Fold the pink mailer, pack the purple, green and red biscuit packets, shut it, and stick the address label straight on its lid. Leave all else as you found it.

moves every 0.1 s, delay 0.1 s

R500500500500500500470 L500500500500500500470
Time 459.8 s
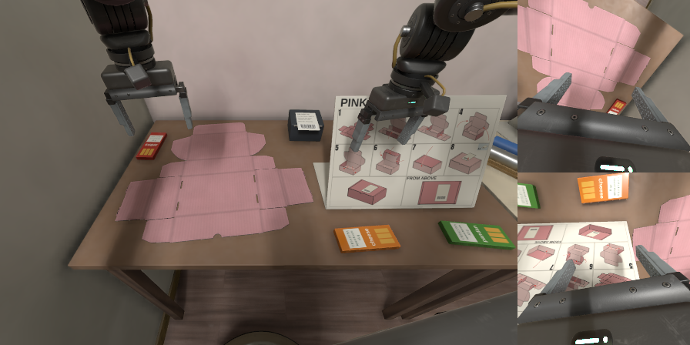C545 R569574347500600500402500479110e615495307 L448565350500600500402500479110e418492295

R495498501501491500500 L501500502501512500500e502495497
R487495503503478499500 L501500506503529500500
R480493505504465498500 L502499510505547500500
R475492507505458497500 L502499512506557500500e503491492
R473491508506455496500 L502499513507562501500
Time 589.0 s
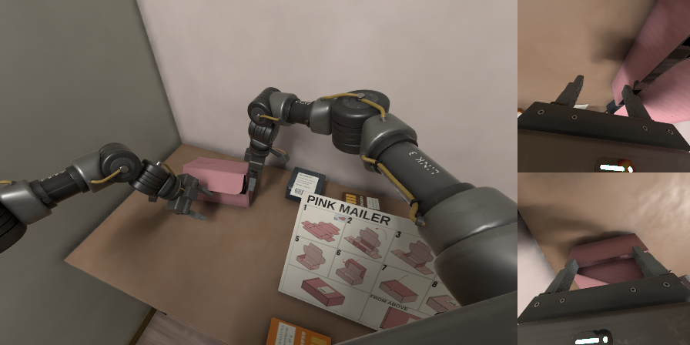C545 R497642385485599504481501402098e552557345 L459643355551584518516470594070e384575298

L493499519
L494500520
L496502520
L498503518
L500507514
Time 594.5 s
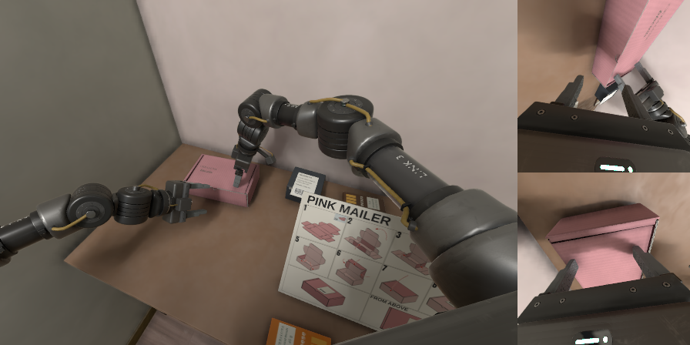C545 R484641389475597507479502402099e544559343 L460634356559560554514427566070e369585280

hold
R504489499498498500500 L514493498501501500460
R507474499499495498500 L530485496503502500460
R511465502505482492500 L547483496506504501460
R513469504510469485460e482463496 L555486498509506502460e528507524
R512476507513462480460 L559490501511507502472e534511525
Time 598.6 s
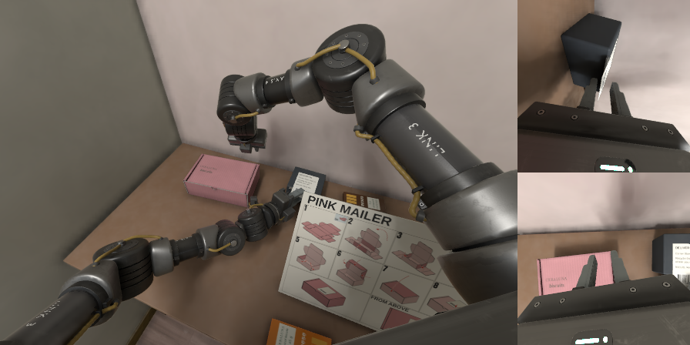C545 R495618398509584553598500483026e538531340 L538641366574519565514402513024e431612294

hold
hold
hold
hold
L498482496
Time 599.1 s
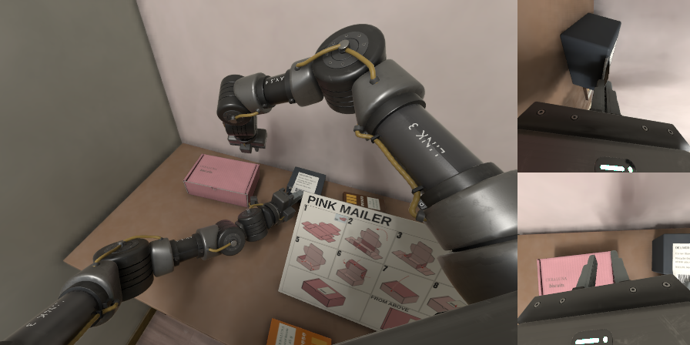C545 R495618398509584553598500483026e538531340 L538641366574518565513402513001e431613294

L494464493e480484511
L477457496501499501500e466480511
L459468502501498500500e457483505
L444481510501496500500
L438492515500496500500
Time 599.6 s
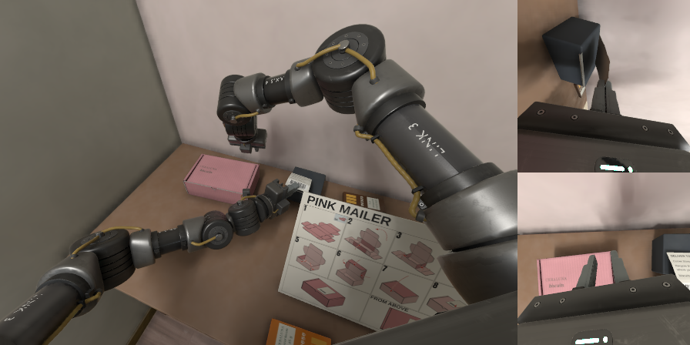C545 R495618398509584553598500483026e538531340 L529628365573519566514402513000e419607297

L435499517500496500500
L435499518501496499500
L435500518501496499500e459488487
L436500517500496499500
L439500517500496500500
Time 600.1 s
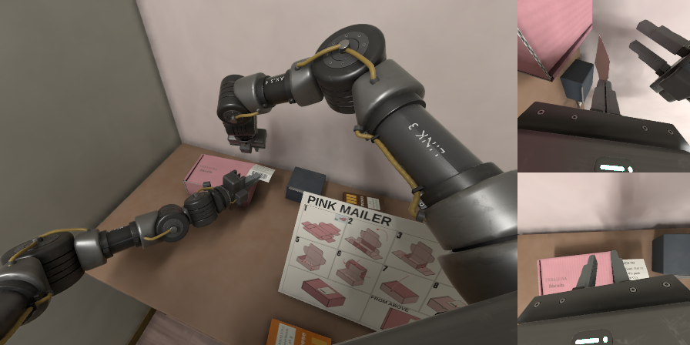C545 R495618398509584553598500483026e538531340 L498626373568518571512402513000e397602291

R500500500 L445502515500496500500
L457505512501497500500
L470508508
L484507504500499500500
hold
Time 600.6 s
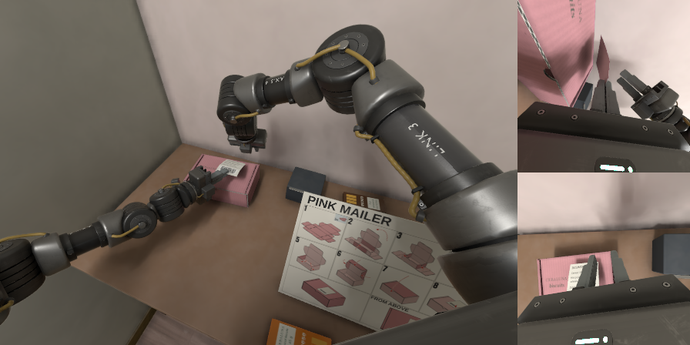C545 R495618398509584553598500483026e538531340 L473628380564517575511401513000e385598286

hold
hold
R487506502501500500500 L495501502
R474512505e475522496 L491503503
R466516506500500499500e467529492 L491509503
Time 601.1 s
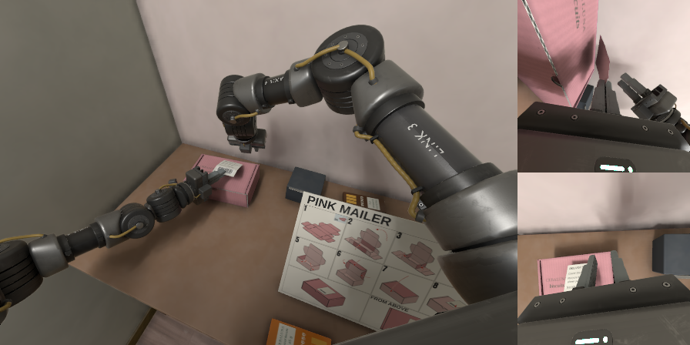C545 R494619399509584554598501483026e536532339 L471629380564517575511402514000e384599285

R467516507e466531490 L496515501
R468516506e466531487 L500519500
R471518506501500500500e465535485 L501518500
R478524504e471535484 L501515500
R486529502e479534487 L501511499
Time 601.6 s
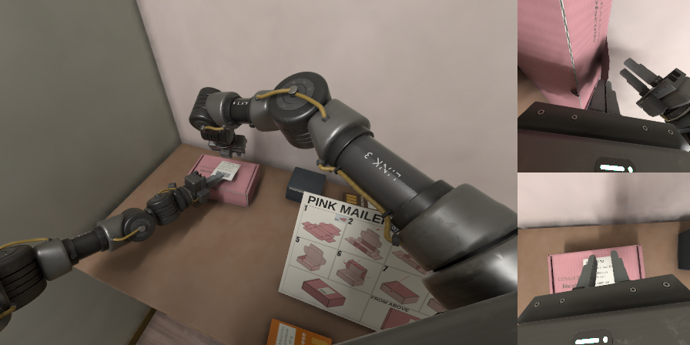C545 R478627402510584553598500483026e519548334 L469635381564517575511402514000e385601284

R494527501e488528492
R498522500e495521495 L501502500
R501516501
R500513500 L500499500501500500514
R500507500 L499497500
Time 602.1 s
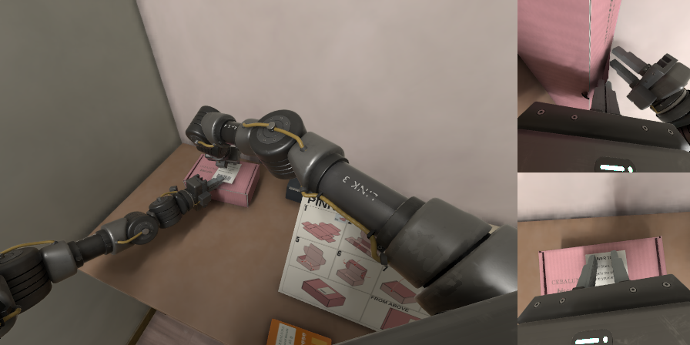C545 R474639402510584554598500483026e512561329 L469638381564517575511402514000e387603284

L499495499
hold
hold
L500500500
hold
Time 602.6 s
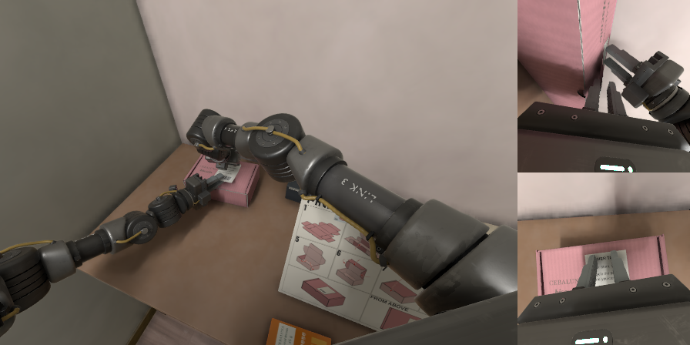C545 R474640403510583554598500483026e512562329 L469637381564517575511401513014e386603284

hold
hold
hold
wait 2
L499500502
hold
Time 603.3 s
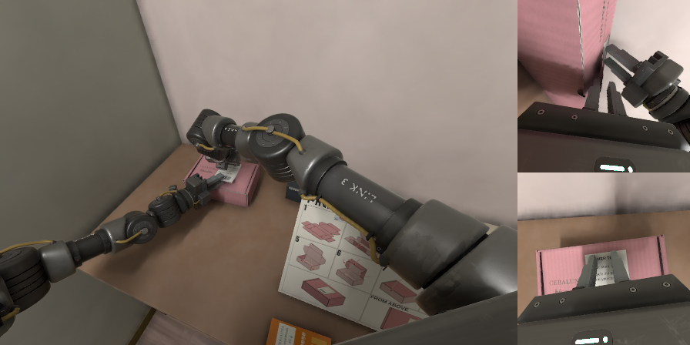C545 R474640403510583554598500483026e512562330 L469637381564517575511401513014e386603284

hold
hold
L489498488499500501500
L475493476498500502500
L461486472494500505500e456472479
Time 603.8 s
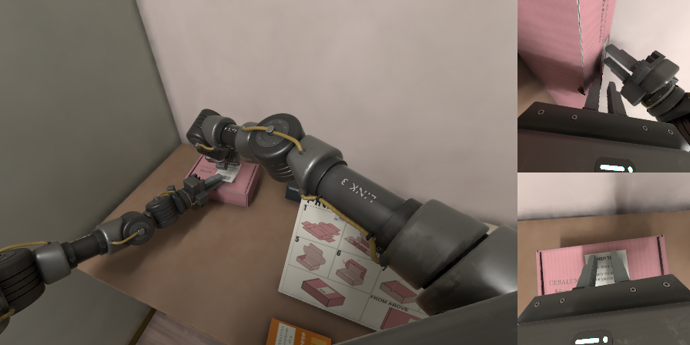C545 R474640403510583554598500483026e512562329 L466636378563518575512402513014e384602283

R500502499 L455480476490501508540e454458483
R500495498 L454476482488501510540e458450487
R499488494 L457477486487500511540e466451489
R495488483 L463479489489500510529e475457492
R493496471 L471483491491500508500
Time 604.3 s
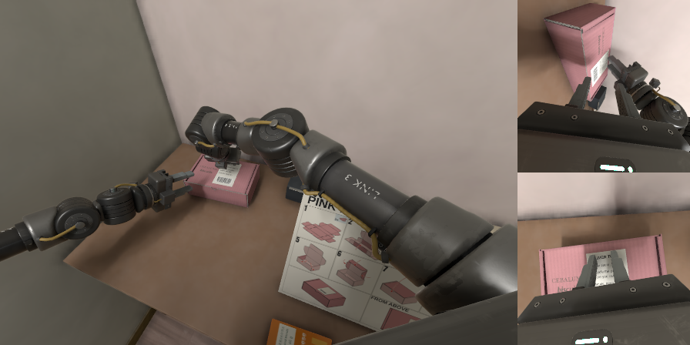C545 R474637401510583554598500483026e513559330 L445626368559539570526408530052e364583274

R494508475 L484491494
R497515488
R500515497
R500505499 L500500501499500500500
R500495497
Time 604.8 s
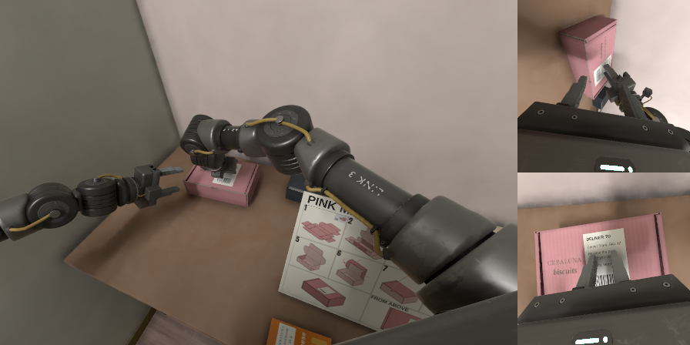C545 R472640393510583555598500482026e515559332 L439622366557546568530411535060e360575272

R499487493
R495487482
R492496471
R494510474
R497517487 L500500500
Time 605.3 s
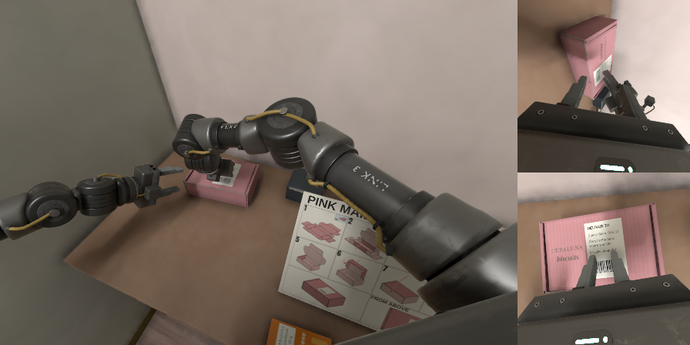C545 R469637385510583554598500483026e516556332 L439622366557547567530412536060e359574273

R500515497
R501503500
R504485498
R512467494499500500534
R529456487e531458517
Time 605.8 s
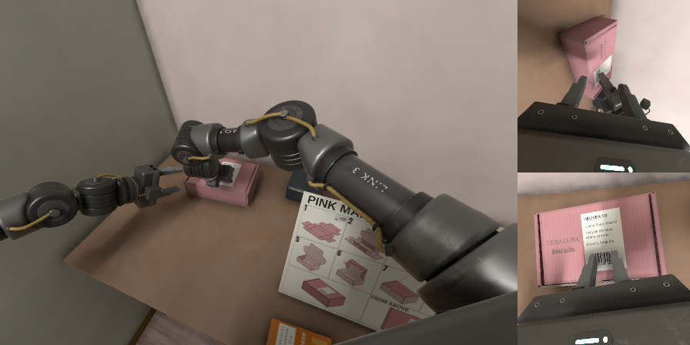C545 R471635382510583554598500483026e519554333 L439623366557547567530412536060e360574272

R545460477500500500500e539444516
R554467473e540440511
R553473473e535443504
R545478477e525451498
R534483482e518462496
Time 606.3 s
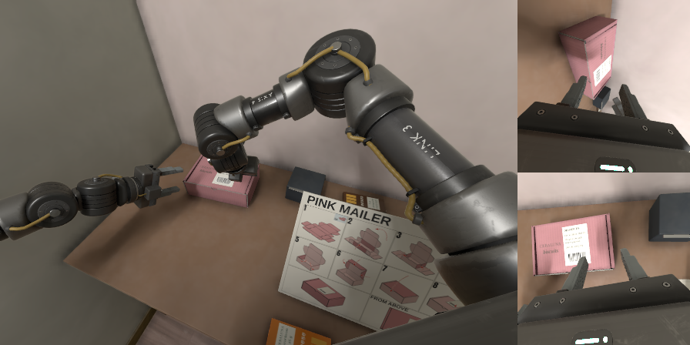C545 R493619370509583555599500483060e536527338 L439622366557547567530412536060e359574273

R520490490e510479497
R509497496
hold
R500500500
hold
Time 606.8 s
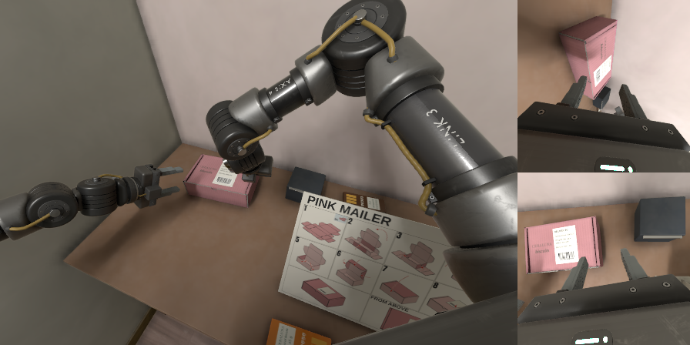C545 R499617367510584554598500483060e539522337 L439623366557547567530412536060e360574272

hold
hold
L501499499
R499500500
hold
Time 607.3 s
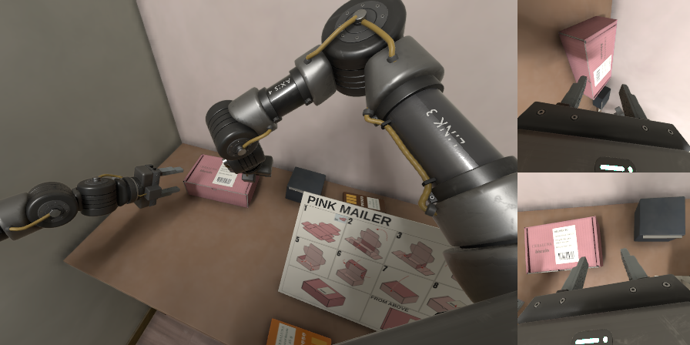C545 R498617367510584554598500483060e538522337 L439622366557547567530412536060e359574272

hold
hold
hold
hold
hold
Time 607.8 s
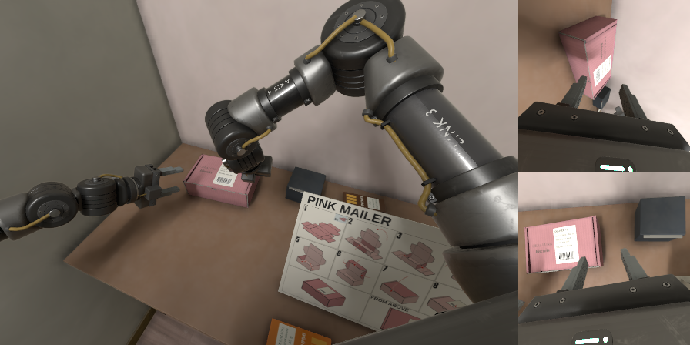C545 R498617367510584554598500483060e538522337 L439622366557547567530412536060e359574272

hold
hold
hold
hold
hold
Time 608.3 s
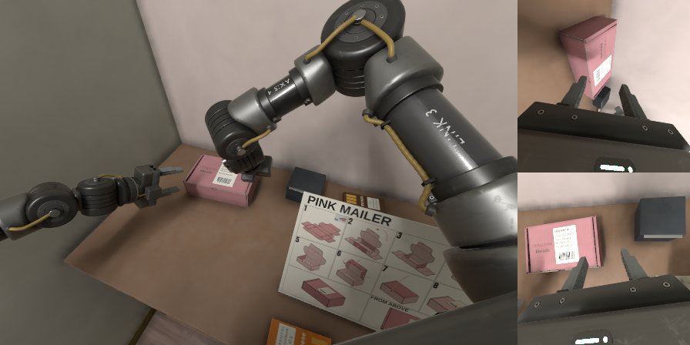C545 R498617367510584554598500483060e538522337 L439622366557547567530412536060e360574272

done
